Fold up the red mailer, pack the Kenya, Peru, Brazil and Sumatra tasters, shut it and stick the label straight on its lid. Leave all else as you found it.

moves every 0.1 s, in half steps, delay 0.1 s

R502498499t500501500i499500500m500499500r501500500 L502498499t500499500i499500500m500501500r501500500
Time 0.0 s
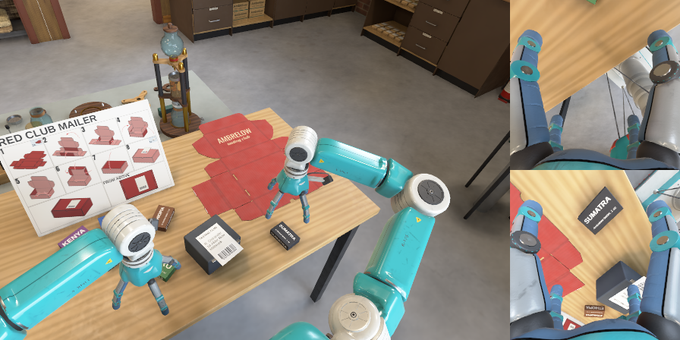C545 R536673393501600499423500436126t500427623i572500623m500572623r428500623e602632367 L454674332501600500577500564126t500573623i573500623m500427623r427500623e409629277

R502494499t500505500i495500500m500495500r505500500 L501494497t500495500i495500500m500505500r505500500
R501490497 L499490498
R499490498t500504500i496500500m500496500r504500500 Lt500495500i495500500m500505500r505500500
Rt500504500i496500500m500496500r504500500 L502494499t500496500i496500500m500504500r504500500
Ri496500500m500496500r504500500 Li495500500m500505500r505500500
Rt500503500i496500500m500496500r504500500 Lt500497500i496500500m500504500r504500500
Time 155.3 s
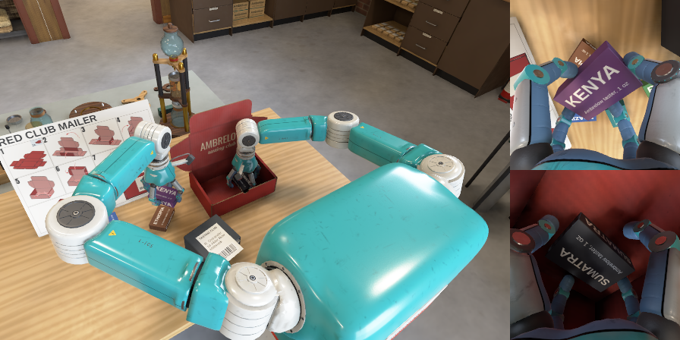C545 R506708444500600500447500585093t500445623i549500623m500551623r451500623e579648447 L448682404500600499595500469075t500547623i533500622m500459623r469500622e432624333

Li498501499m498510498
Li498501499m498510498
Lt500493500i499501500m498510499
Li499501500m498511498
Li498501500m498511498
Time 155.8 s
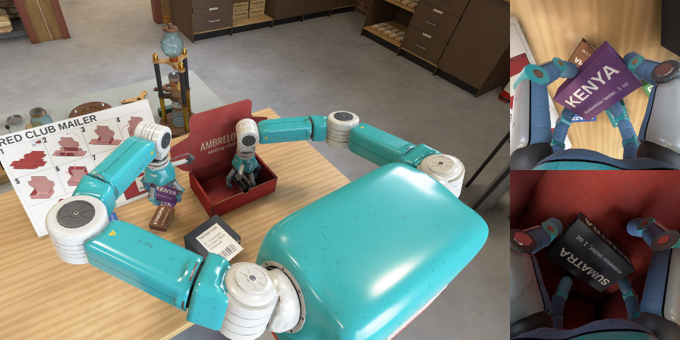C545 R506708445500600500447500585090t500448623i551500623m500552623r449500624e579648447 L448682404500600499595500469075t500547623i533500622m500459623r469500622e432624333

R499490498 Lt500492499i497501499m498512498
R499458498 Lt500491499i496501499m498512498r502500500
R499422498 Li496501499m498513498
R501406497e501460508 Li497501500m498512498
R502408499500504500500t500505500i496500500m500496500r503500500 Li498501500m498512499
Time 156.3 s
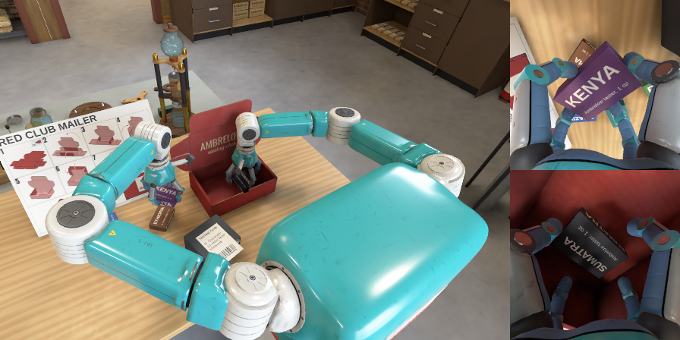C545 R506697444500600500447500585090t500448623i551500623m500552623r449500624e579641449 L448682404500600499595500469075t500547623i533500622m500459623r470500622e432624334

R503428501499526503500t500512500i488500500m500488500r511500500 Lt500492500i498501500m498511499
R504444500496550506500t500512500 L508498503500506500500t500493500i499501500m498511499r501500500
R510452503494560507500t500509500i488500500m500488500r511500500 L540498525500528500500i499501500m498510498
R511456506494560507500t500511500i488500500m500488500r512500500 L576500549500550500500i499501500m498510498r500501500
R514458507494560507500t500512500i488500500m500488500r512500500 L590500563500560500500i498501499m498511498r501500499
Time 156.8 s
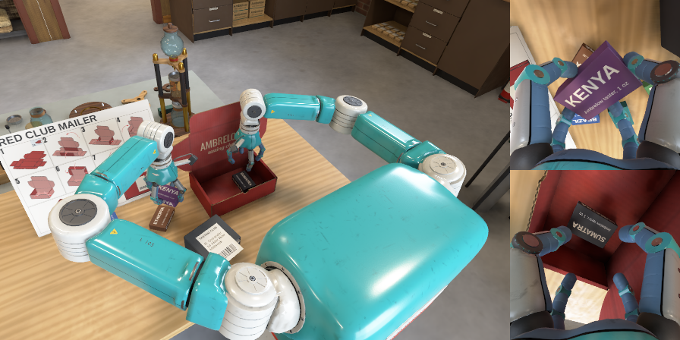C545 R507680445495600498482501598065t500461623i539500623m500539623r460500624e582635452 L454682408500600499590499456075t500547623i533500622m500459623r470500622e435625341

R518458508496562506500t500512500i488500500m500488500r513500500 L591500565503562501500t500492499i497501499m498511498
R522460511496562506500t500513500i487500500m500487500r513500500 L590500563503560501500t500491499i497501499m498512498r502501499
R525462514494562507500t500503499i496500499m500496499r505500499 L592500562500554500500i497501500m498512498
R527466515494562507500t500507498i490500497m500490497r510500497 L592502564500532500500i497501500m498512498
R528470517496560506500t500501499i498500499m500498499r502500499 L584508559t500492499i497501500m498512498
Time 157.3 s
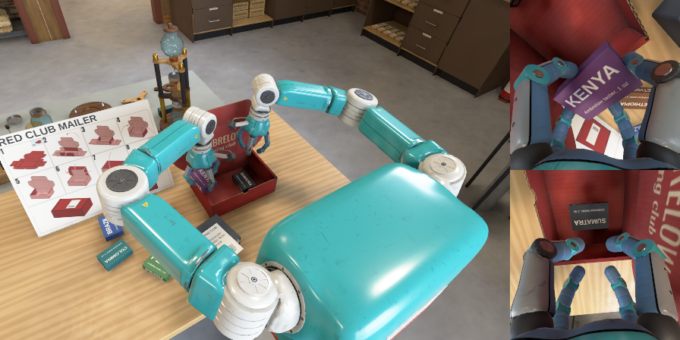C545 R512670449488599499539506592035t500476623i524500623m500525623r475500623e590632456 L479683426500600499554499416075t500547623i533500622m500459623r470500622e450627363

R530470516496560506500t500505499i493500498m500493498r507500498 L552540533i498501499m498512498
R530470516494562507500t500501501i500500501m500500501r501500501 L516576509i498501499m498511498r501501500
R528470517494562507500t500501500i498500500m500498500r502500500 L501596497t500493499i499501499m498511498
R530470516494562507500t500504499i493500498m500493498r507500498 L500590496i499501500m498510499
R532470515496562506500t500501500i499500500m500499500r501500500 L502564495i499501500m498510498
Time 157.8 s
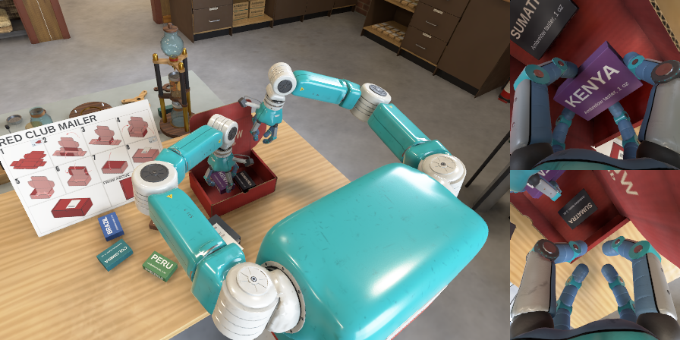C545 R519663454482598503583513555027t500479622i520500622m500520622r480500622e600629459 L488701432500600499553500415075t500547623i533500622m500459623r469500622e457638368

R530470516496562506500t500504499i495500498m500495498r506500498e524496506 L501534497t500494500i499501500m498508499
R528470517494560507500t500498501i504500502m500504502r496500502 L499512498t500498500i499500500m499503500r501500500
R531472518494560507500t500498501i504500502 Lt500501500i501500500m500499500r499500500
R532470515496562506500 Lt500502500i502500500m500498500r498500500
R527470515496558506500 Lt500503500i504500500m500497500r496500500
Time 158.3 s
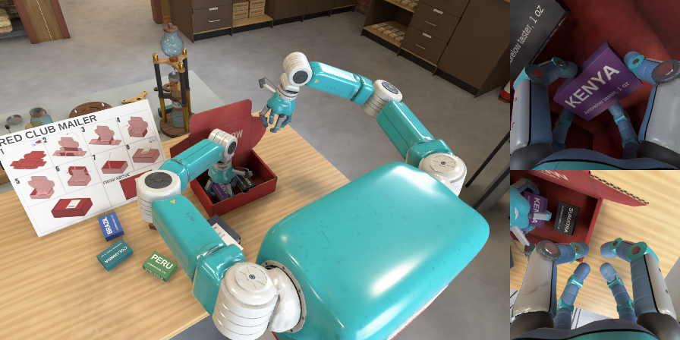C545 R528655459480597510598520499026t500480623i519500623m500519622r481500623e608627461 L488708432500600500553500415078t500548623i534500622m500457623r469500622e457641368

R516482509497534503500 Lt500504500i505500500m500496500r495500500
R507494501498512501500 Lt500507500i516500501m500491500r482500501
Lt500504500m500493500r483500501
L502490499t500500501r486500501
L502458499t500497500i506500500r493500500
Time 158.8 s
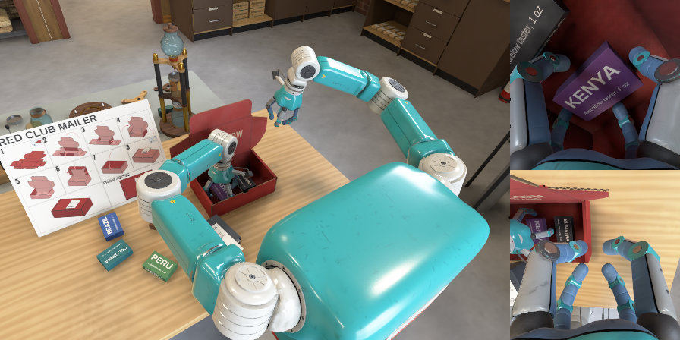C545 R531652461481597512595522477027t500480623i520500623m500520623r480500623e609626461 L488708432500600500553500415092t500554623i548500623m500449623r453500623e457640368

L500422500
L500406500r498500500
L498408494t500503500i504500500m500497500r496500500
L475424480
L448444462m500497500
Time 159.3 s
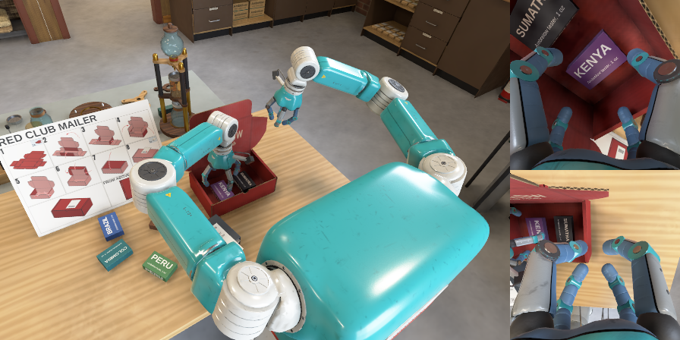C545 R531652461481597512595522477027t500480623i520500623m500520623r480500623e609626461 L487688431500600500553500415092t500553623i553500623m500448623r448500623e453629366

R499496498 L430468448
L421486441r499500500
L418494440
L420496439
L420496439
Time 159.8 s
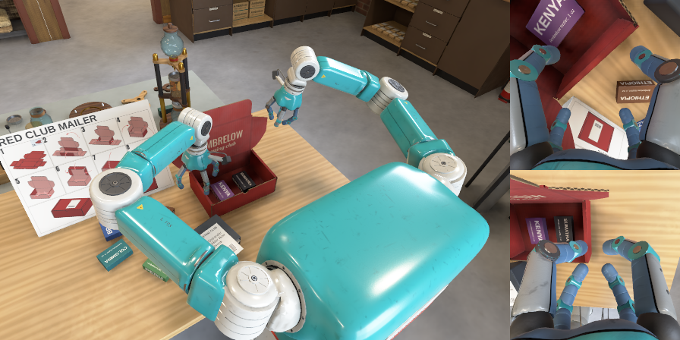C545 R531652461481597512595522477027t500480623i520500623m500520623r480500623e609626461 L466682417500600500553500415096t500555623i555500623m500446623r446500623e439626347

L418496440
L419494442
L418496445
Re500498500 L412496453e482490445
L408496464
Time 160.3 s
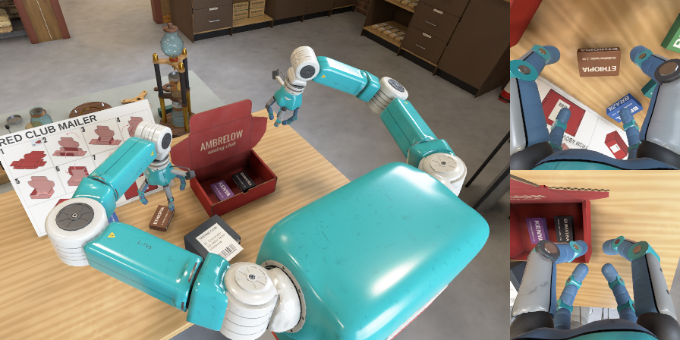C545 R531652461481597512595522477027t500480623i520500623m500520623r480500623e609625461 L443682401500600500553500415096t500555623i555500623m500446623r446500623e430624328

L403496472
L403500478
L406516481498498501500
L415536487
L426558489
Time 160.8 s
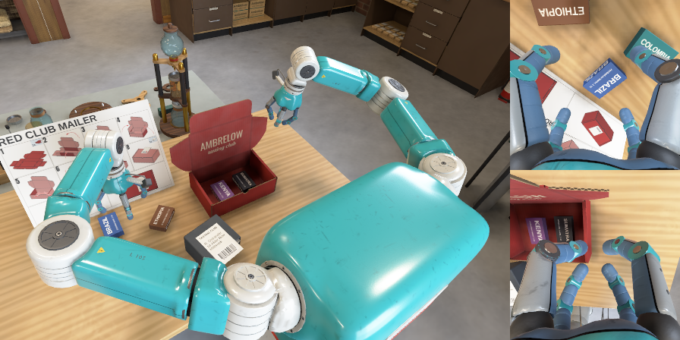C545 R531652461481597512595522477027t500480623i520500623m500520623r480500623e609625461 L417684395500600499554499416096t500555623i555500623m500446623r446500623e429627324

L440566490
L467544492
hold
L502496499
hold
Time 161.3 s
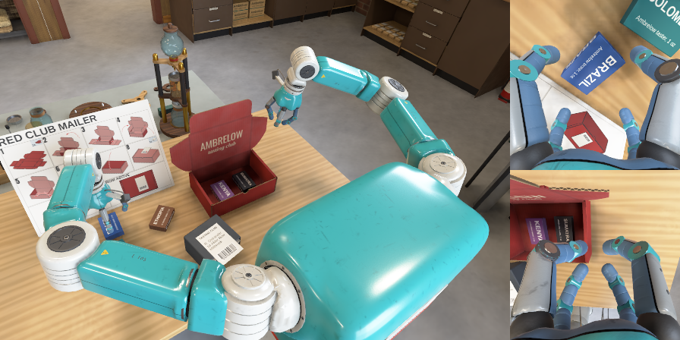C545 R531652461481597512595522477027t500480623i520500623m500520623r480500623e609625461 L406696393500600499554499416096t500555623i555500623m500446623r446500623e429632325

L500500500
L501520504
L502540506502500499500
L501546502
L499542498t500499500i499500500m500501500r501500500
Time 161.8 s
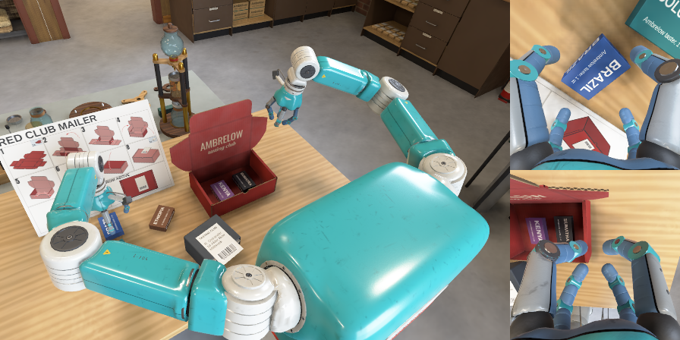C545 R531652461481597512595522477027t500480623i520500623m500520623r480500623e609625461 L406702394500600500554500416096t500555623i555500623m500446623r446500623e430636327

L501532497
L502522499
L502510499
hold
hold
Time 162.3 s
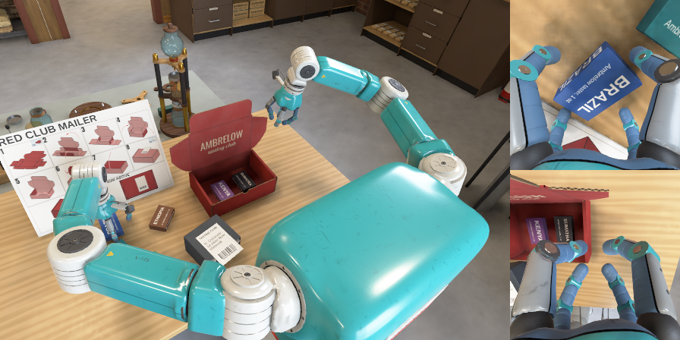C545 R531652461481597512595522477027t500480623i520500623m500520623r480500623e609625461 L406709394500600500554500416094t500554623i554500623m500446623r446500623e430639327

Lt500496500i496500500m500504500r504500500
Lt500489500i488500500m500512500r512500500
Lt500489500r512500500
Lt500491500i490500500m500505500r505500500
Lt500503500i495500500r505500500
Li496500500m500506500r504500500
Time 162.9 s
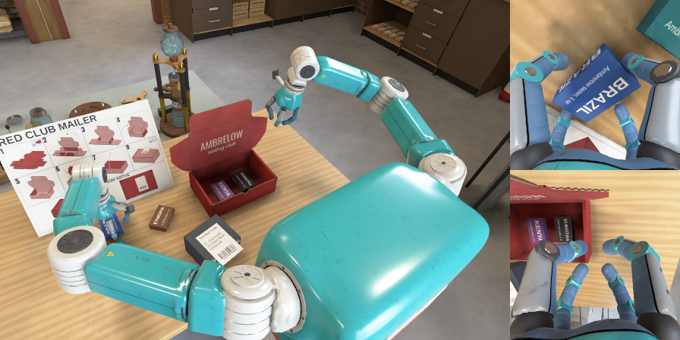C545 R531652461481597512595522477027t500480623i520500623m500520623r480500623e609625461 L406709394500600500554500416077t500545623i542500623m500454623r456500623e430639327

Lt500499500i491500499m500514499r511500499
Lt500489498i483500496m500521496r518500496
Lm500517497
Lt500485498i488500497m500517496r513500497
Lt500487499i493500499m500516497r506500499
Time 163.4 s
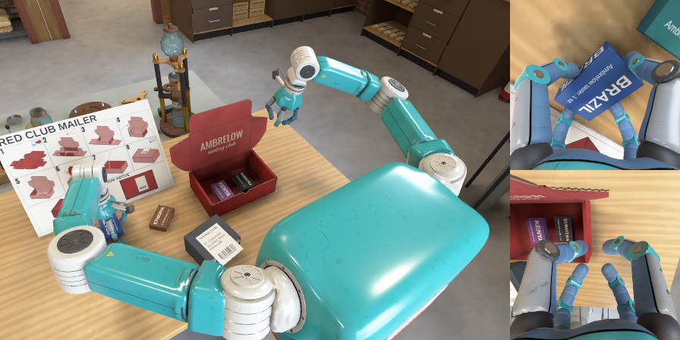C545 R531652461481597512595522477027t500480623i520500623m500520623r480500623e609625461 L406709394500600500554500416074t500547623i531500621m500460623r470500621e430639327

Lt500489499i495500499m500514497r504500499
Lt500490499i497500500m500513498r502500500
Lt500492499i498501499m500511498r501501500
Lt500492500i499501500m500510499r500501501
Lt500493500i499501500m500509499r500501500
L499490498i499501500r500501500
L502450499i499501500r501501500
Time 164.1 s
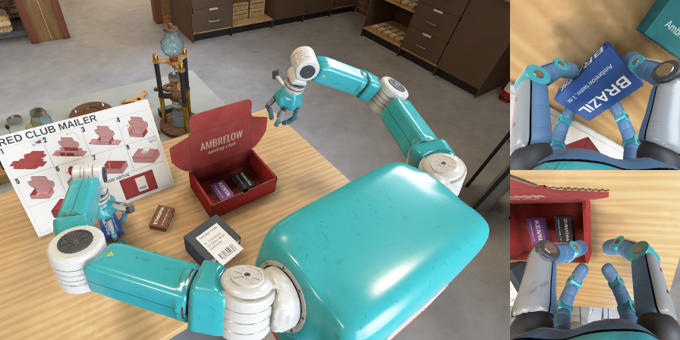C545 R531652461481597512595522477027t500480623i520500623m500520623r480500623e609625461 L406709394500600500554500416075t500547623i533500622m500459623r469500622e430638327

L504406500t500492499i498501499m500510498r502501499
L520390501t500491499i497502499m500511498r503501499
L540400503i497502499r503502499
L569426507i497502500r502502500
L593452512i498502500r501502500
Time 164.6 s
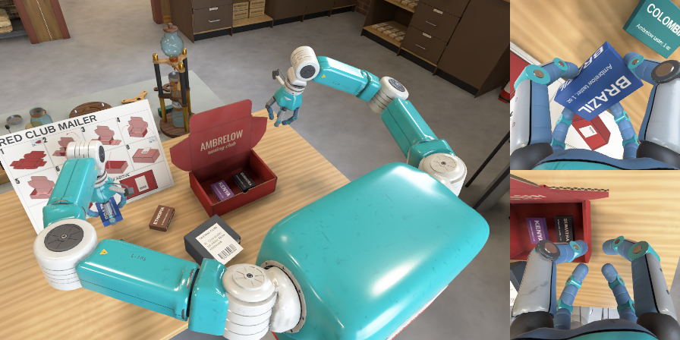C545 R531652461481597512595522477027t500480623i520500623m500520623r480500623e609625461 L413686395500600500554500416075t500547623i532500622m500459623r469500622e429627324

L605474516i498502500r501502500e505480507
L607488520t500492500i498502500r501502500
L605498527i498502500m500510499r501502500
L605498536t500493500i499502500r501502500
L602498545i499502500m500509499r501502500
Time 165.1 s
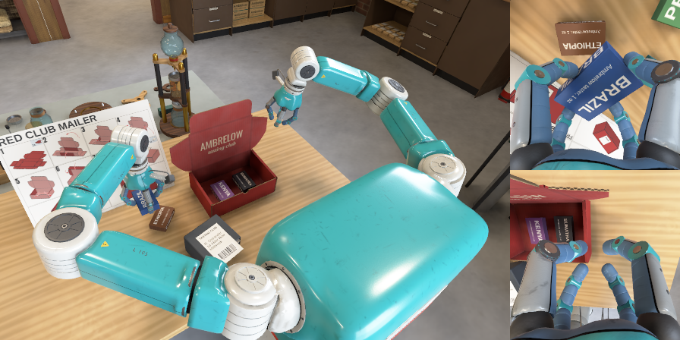C545 R531652461481597512595522477027t500480623i520500623m500520623r480500623e609626461 L441682401500600500554500416075t500547623i532500622m500459623r469500622e431624331

L599498553i498502499r501502499
L595500559t500492499i498502499m500510498r502502499
L591500561502502499500i498502499r502502499
L591498561t500491499i497502499m500511498r502502499
L591500561i497503499r503502499e554498575
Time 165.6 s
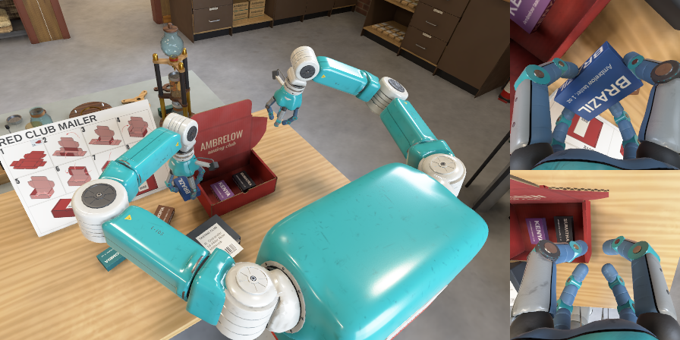C545 R531652461481597512595522477027t500480623i520500623m500520623r480500623e609626461 L467682417500600500553500415075t500547623i532500622m500459623r469500622e441626352

Re502500499 L592500562i497503500r502502500
L592498562i497503500r502503500e570504573
L591496561i497503500r502503500
L590504559i498503500r502503500
L590498563t500492500i498503500m500510499r501503500
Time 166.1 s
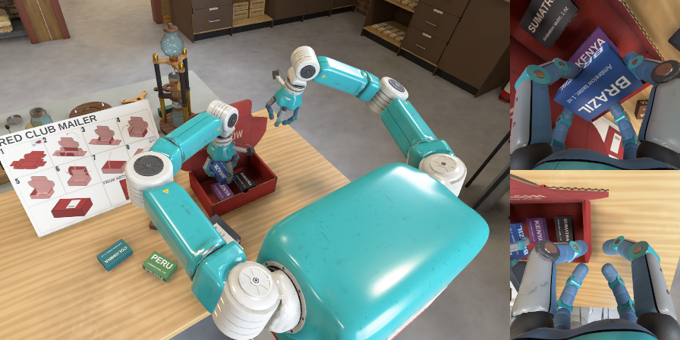C545 R531652461481597512595522477027t500480623i520500623m500520623r480500623e609626461 L492683434500600500553500415075t500547623i532500622m500459623r469500622e462627372

L588498558t500493500i499503500m500509499r501503500
L554498532i499503500r501503500
L516498509i499503499m500508499r500503500
Li498503499m500509499r501503500
L499496498i498503499r502503499
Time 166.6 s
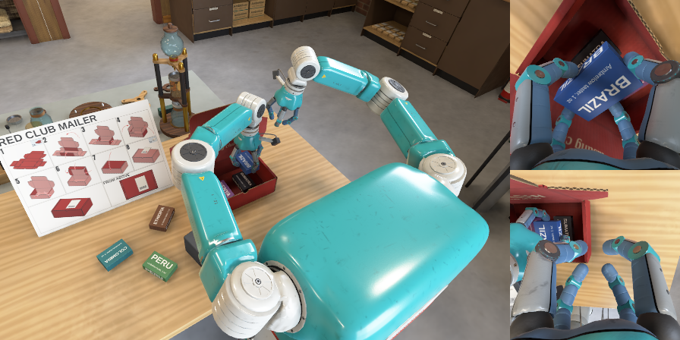C545 R531652461481597512595522477027t500480623i520500623m500520623r480500623e609626461 L507683444500600500553500415075t500547623i533500622m500458623r469500622e475627379

L502500499t500491499i497503499m500511498r503503499
L499528498i497503499r503503499
L499558496i497503499r503503499
L499570496t500492499i497503499r502503499
L499566498501502502500i498503500m500510499r502503500
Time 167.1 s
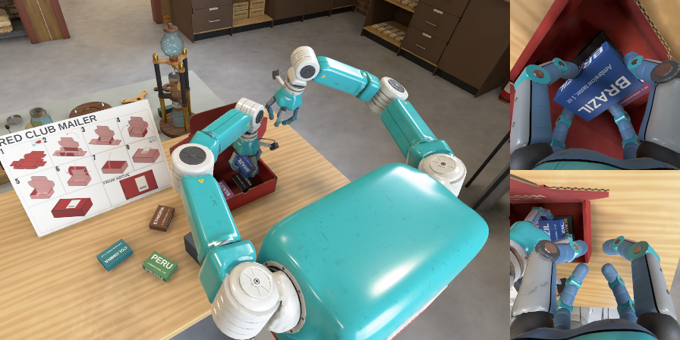C545 R531652461481597512595522477027t500480623i520500623m500520623r480500623e609626461 L507692444501600500553500415075t500547623i532500622m500458623r469500622e475633379

L499550498i498503500r501503500
L501530497t500494500i499502500m500507499r501502500
L502512499t500498500i499501500m500503500r501501500
Lt500501500i501500500m500499500r499500500
Lt500502500i502500500m500498500r498500500
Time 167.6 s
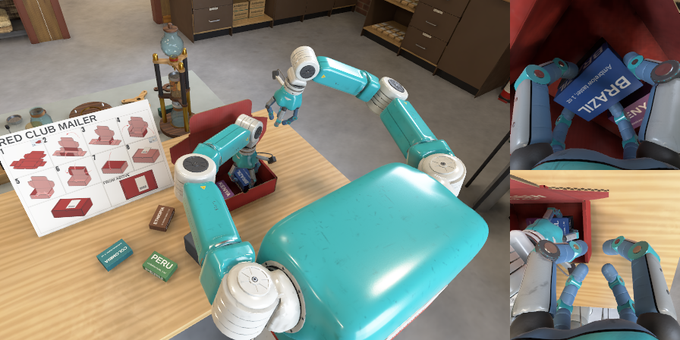C545 R531652461481597512595522477027t500480623i520500623m500520623r480500623e609626461 L506702444500600500552500415076t500547623i533500622m500458623r469500622e476638379

Lt500503500i504500500m500497500r496500500
Lt500504500i505500500m500496500r495500500
Lt500508500i516500501m500492500r483500501
Lt500504500i515500501r483500501
Lt500501500i513500501
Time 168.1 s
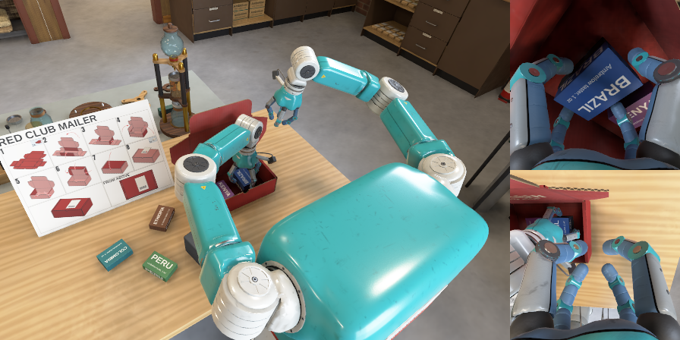C545 R531652461481597512595522477027t500480623i520500623m500520623r480500623e609626461 L506702444500600500552500415091t500555623i545500623m500450624r456500623e476638379

Lt500497500
Lr497500500
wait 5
L501494497
L499470498
L499442498
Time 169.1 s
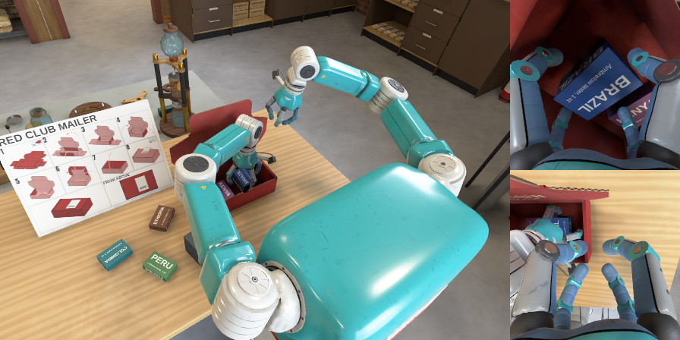C545 R531652461481597512595522477027t500480623i520500623m500520623r480500623e609626461 L506702444500600500552500415090t500552623i551500624m500448623r449500623e475636379

L502430499
L500430494t500504500i505500500m500496500r495500500
L481440469t500506500i506500500m500494500r493500500
L460448443499498498500r494500500
L445466423499494498500
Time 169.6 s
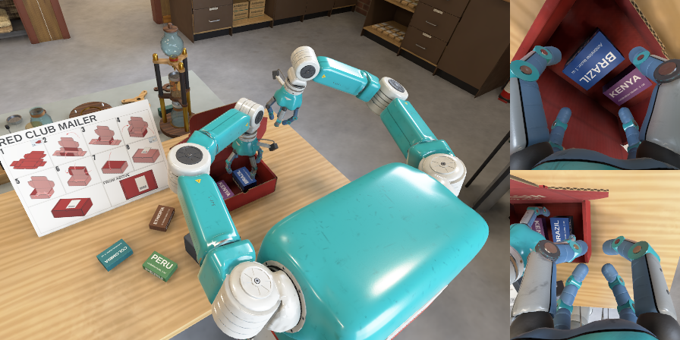C545 R531652461481597512595522477027t500480623i520500623m500520623r480500623e609626461 L503685440500600501552501415098t500556623i555500624m500445624r444500623e466627375

L444486413500490500500
L443496411500486500500
L441496412497484499500
L441496412497484499500
L441496412498484501500
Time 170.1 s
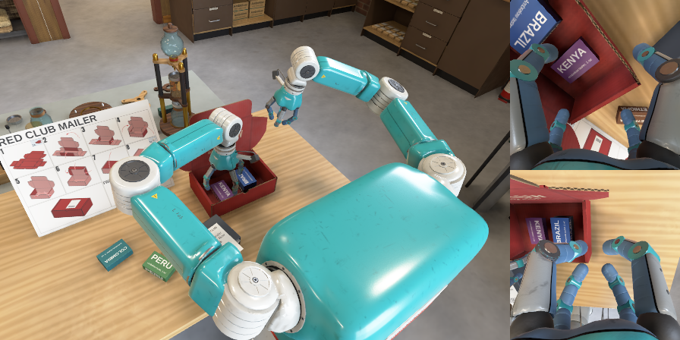C545 R531652461481597512595522477027t500480623i520500623m500520623r480500623e609626461 L487682417500600501562500422102t500558623i557500624m500443624r443500623e444624355

L441496412500482500500
L441496412500482500500
L439496412498482501500
L440498414497484499500
L442508413499484498500
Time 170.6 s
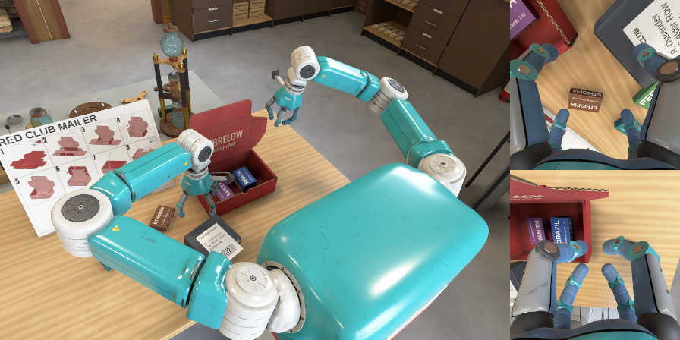C545 R531652461481597512595522477027t500480623i520500623m500520623r480500623e609626461 L470681392500600500574501433102t500558623i557500624m500443624r443500623e431623328

L442520413500482500500
L443530417500482500500
L447540420500482500500e497492406
L447546422498484501500e501494411
L452544429498484501500
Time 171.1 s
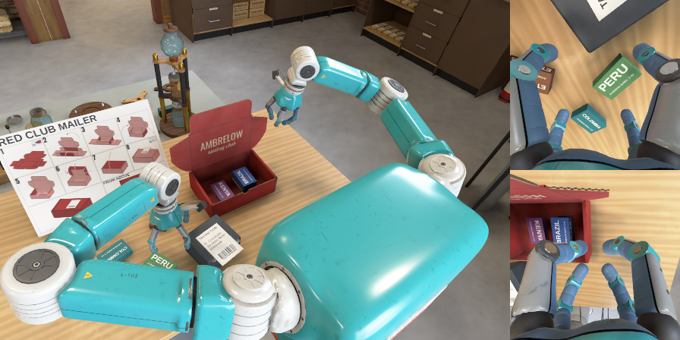C545 R531653461481597512595522477027t500480623i520500623m500520623r480500623e609626461 L454690369500600501585500447102t500558623i557500624m500443624r443500623e428622301

L471526455500490500500
L491508484
hold
hold
L500522500500498500500
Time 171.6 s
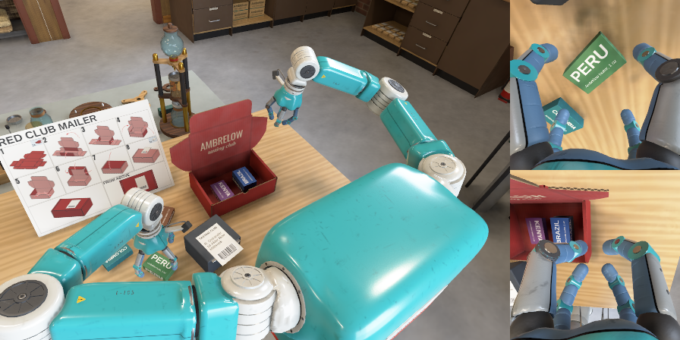C545 R531652461481597512595522477027t500480623i520500623m500520623r480500623e609626461 L449695362500600500587500452102t500558623i557500624m500443624r443500623e429622295

L500546500500496500500
L500550500
L500542500t500496500i497500500m500503500r504500500
L502534499m500504500r505500500
L502522499t500492500i490500500m500510500r511500500
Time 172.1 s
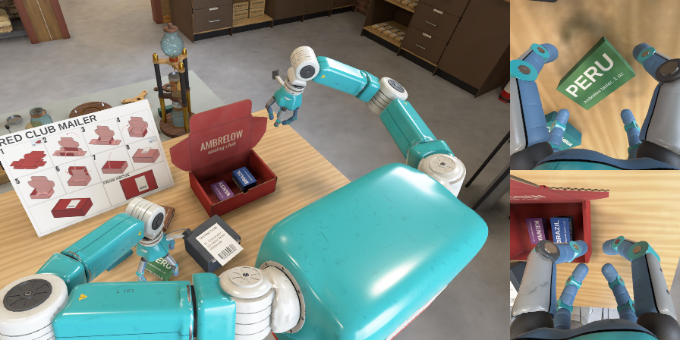C545 R531652461481597512595522477027t500480623i520500623m500520623r480500623e609626461 L449706362500600500588500453099t500556623i556500624m500444624r444500623e428628298

L502510499t500500499i499500500m500501500r502500500
Lt500496500i493500500m500506500r507500500
Lt500502500i503500500m500497500r496500500
Lt500498500i497500499m500503499r504500500
Lt500491500i491500500m500510500r505500500
Lt500488500r507500500
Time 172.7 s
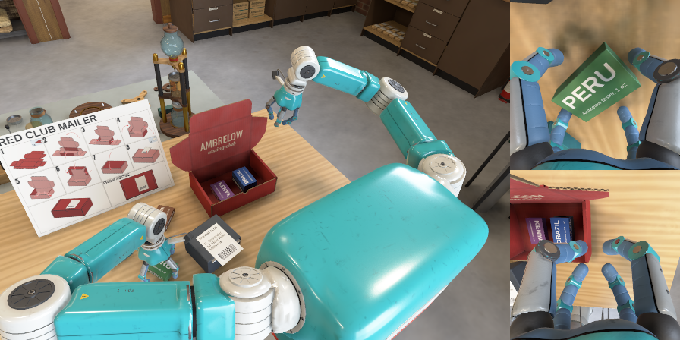C545 R531652461481597512595522477027t500480623i520500623m500520623r480500623e609626461 L449709362500600500588500453089t500552623i550500623m500450623r450500623e428629298

Li495500500m500505500
Lt500504500i496500500m500499500r505500500
Lt500498499i496500499m500506499
Lt500494499i490500498m500513498r510500499
Lt500487498i485500497m500518497r515500497
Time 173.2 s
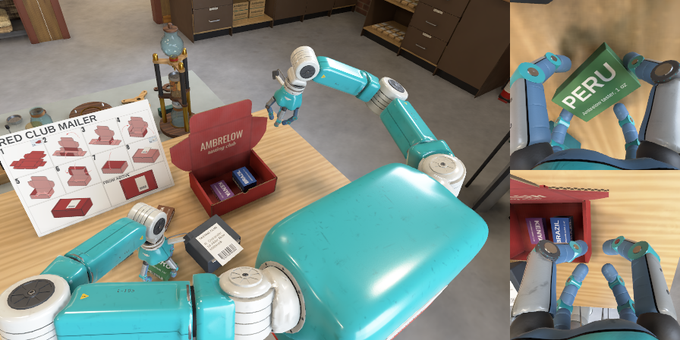C545 R531652461481597512595522477027t500480623i520500623m500520623r480500623e609626461 L449709362500600500588500453076t500546623i539500623m500456623r459500623e428629298

hold
Lt500485498i489500498m500519497r511500498
Lt500487499i495500500m500516498r503500500
Lt500490499i498500500m500513499r498500501
Lt500492499i501500500m500510499r495500501
Lt500494499i502500500m500508499r494500501
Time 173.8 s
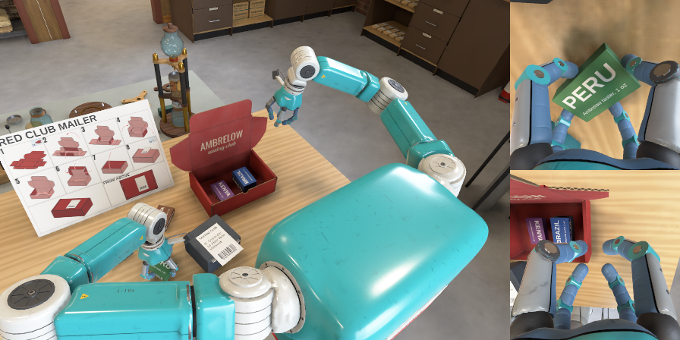C545 R531652461481597512595522477027t500480623i520500623m500520623r480500623e609626461 L449709362500600500588500453074t500544623i533500622m500457623r469500622e428629298

Lt500495500i503500501m500507500r494500501
Lm500506500
L499490498t500494500i501500500m500509499r499500500
L500454500t500492499i496500499m500512498r503500499
L501416502t500491499i494500499m500514498r505500499
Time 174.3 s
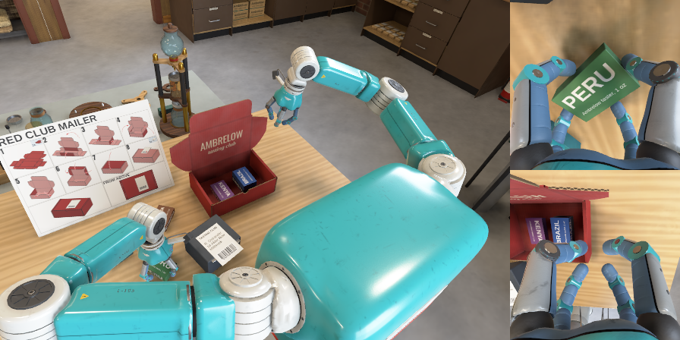C545 R531652461481597512595522477027t500480623i520500623m500520623r480500623e609626461 L449707362500600500588500453075t500544623i535500623m500456623r463500623e428627297

L508400510498506501500i495500499
L516404524498512501500i498500500m500512499r502500500e503462518
L526426550500516500500t500493499i501500500m500510499r499500500
L538448569500518500500t500494499i502500500m500509499r497500500
L545472581500520500500t500495499i503500500m500508499r495500500
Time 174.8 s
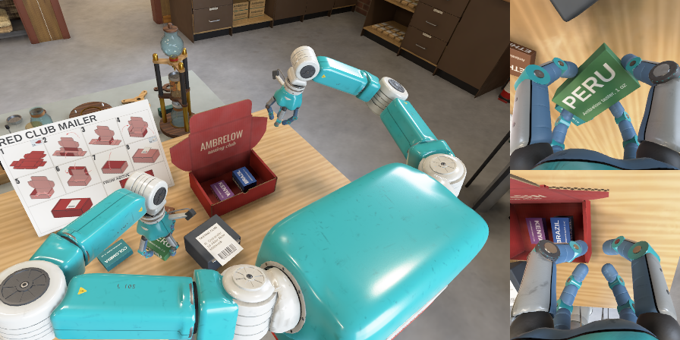C545 R531652461481597512595522477027t500480623i520500623m500520623r480500623e609626461 L454684370500600500583500445075t500544623i534500622m500456623r467500622e428620306

L547490585500520500500t500496500m500507500r496500501
L549498586500520500500t500494500i499500500m500509499r499500501
L549498586501520502500t500491499i495500499m500513498r505500500
L550500588501520502500t500488498i491500498m500517497r509500498e529510600
L550500588502520499500i493500498r507500498e535506594
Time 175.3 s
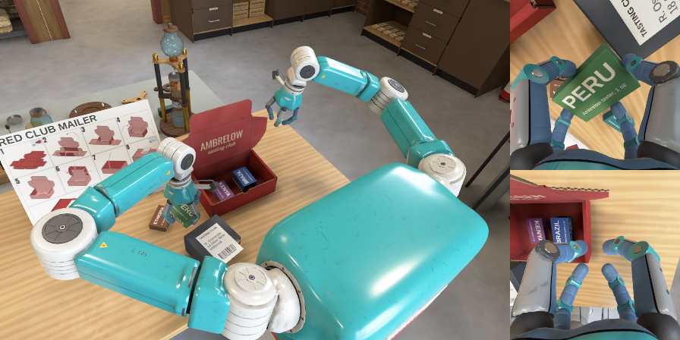C545 R531652461481597512595522477027t500480623i520500623m500520623r480500623e609626461 L467682394500600499571500430075t500544623i533500622m500456623r465500623e432624334

L550498588502520499500t500491498i497500499m500514498r502500499
L549498586501520502500t500493499i501500500m500511499r496500501
L549500584501520502500t500494500i502500501m500509499r494500501
L549500586502520499500t500495500i503500501m500507499r494500501
L548498588502512499500t500495500i503500501
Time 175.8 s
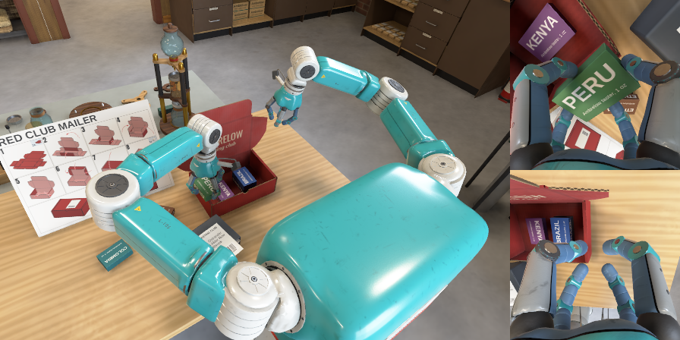C545 R531652461481597512595522477027t500480623i520500623m500520623r480500623e609626461 L480683419500600499556500417075t500544623i534500622m500456623r466500622e446626358

L545498581t500493499i499500500m500509499r499500500
L530498548503502501500t500491499i496500499m500513498r504500499
Lt500490499i493500499m500515498r506500499
hold
Lt500491499i498500499m500513498r502500500
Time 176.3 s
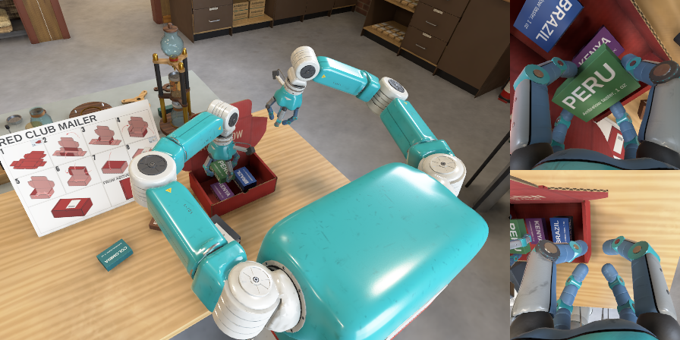C545 R531652461481597512595522477027t500480623i520500623m500520623r480500623e609626461 L487683433500600500553500415075t500544623i533500622m500456623r467500622e456627368

L502502499t500494499i501500500m499509499r497500501
L502528499t500495499i503500500m499508499r495500501
L501556497t500496500i504500501m499507500r494500501
L503568497m500506500
L503568497t500493500i499500500m499510499r501500500
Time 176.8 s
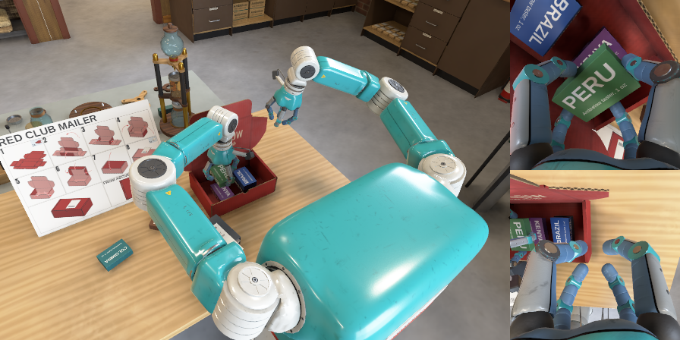C545 R531652461481597512595522477027t500480623i520500623m500520623r480500623e609626461 L488692433500600500553500415076t500545623i535500623m500456623r464500623e456633368

L503550497t500490499i493500499m499515498r506500499
L501530497500500500500t500492499i493500499m500512499r506500499
L501514497t500498500i499500500m500504500r501500500
Lt500501500i504500501m500499500r495500501
Lt500503500i506500501m500497500r493500501
